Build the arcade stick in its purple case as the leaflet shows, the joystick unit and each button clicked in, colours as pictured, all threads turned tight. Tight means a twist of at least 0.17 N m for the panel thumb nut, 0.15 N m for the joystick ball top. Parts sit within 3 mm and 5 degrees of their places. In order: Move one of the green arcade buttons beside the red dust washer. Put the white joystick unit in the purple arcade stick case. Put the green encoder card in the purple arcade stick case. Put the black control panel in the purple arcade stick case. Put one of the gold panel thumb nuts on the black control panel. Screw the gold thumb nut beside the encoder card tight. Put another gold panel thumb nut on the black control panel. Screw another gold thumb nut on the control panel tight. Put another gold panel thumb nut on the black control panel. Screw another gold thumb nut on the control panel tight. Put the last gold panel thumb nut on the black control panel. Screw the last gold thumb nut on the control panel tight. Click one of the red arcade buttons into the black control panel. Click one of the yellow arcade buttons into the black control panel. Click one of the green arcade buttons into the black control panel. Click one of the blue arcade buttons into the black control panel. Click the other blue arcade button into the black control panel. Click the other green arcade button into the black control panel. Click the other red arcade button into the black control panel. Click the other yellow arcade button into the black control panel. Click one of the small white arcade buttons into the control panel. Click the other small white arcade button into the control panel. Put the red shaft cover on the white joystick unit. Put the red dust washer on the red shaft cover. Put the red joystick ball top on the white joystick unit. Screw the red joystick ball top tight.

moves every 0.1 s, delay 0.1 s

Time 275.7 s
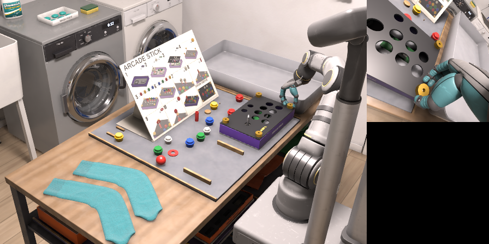C534 R606736638517598487423521561031t513518604i518561605m503562605e621669554

R499500498500428500500
R499500497499428500500
R500501498499428500500
R500501498499433500500t500502500i500499500m500497500
R500501498500453500500t500504500i500496500m500495500
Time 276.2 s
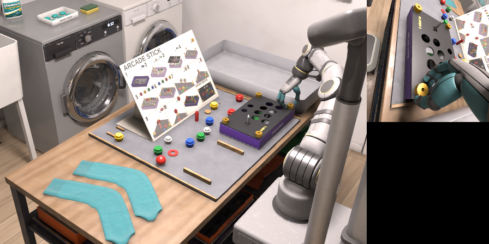C534 R607736637518598510415520452030t513518604i518561605m503560605e620686569

hold
R499499499500493499500t499503500m500495500
Rt499503500i500496500m500495500
hold
Rt500501500i500497500
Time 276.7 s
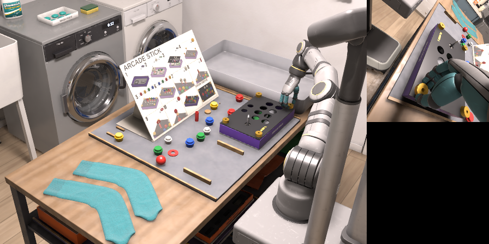C534 R606736637517598512421521442020t513522604i518555605m503553605e617689571

Ri500501500m500500499
Rt500505499i500498499m500499499
Rt501509498i500496499m500498499
R499500500500504500500t500505499i500498500m500499500
R499500501500523500500t500505499i500497500m500498500
R499500502500545500500
R499500502500561500500t501506499i499496499m500498500
R499500502500566500500e518468466
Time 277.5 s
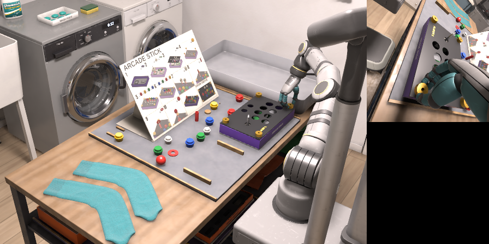C534 R606736638520598506407521471017t512524604i518554605m503552605e621683566

R499500502500567500500m500498499
R500500502500567501500m500497499
R500501502501567500500
R501501502501567500500t503506499
R501501501500567500500
